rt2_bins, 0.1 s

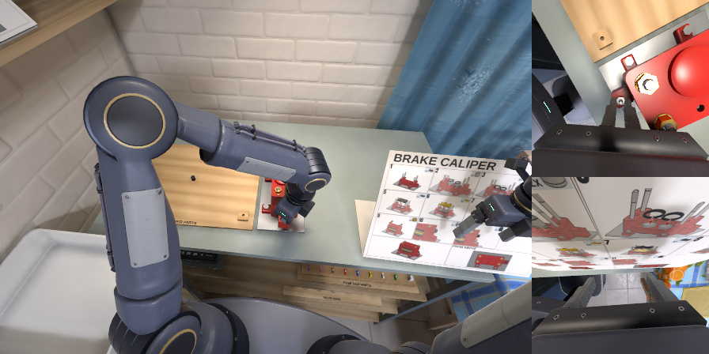R 382 -420 967, 0 1 -100, 12 -99 -1, 92. L 383 25 892, 7 15 -99, 91 -42 -1, 13. Base. Head 12 50. Camera 47 14 1462, 62 13 -77, 20 -98 0

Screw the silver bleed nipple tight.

0 128 128 128 128 128 128 42 127 129 128 128 128 86 254 128 128 128 128 128
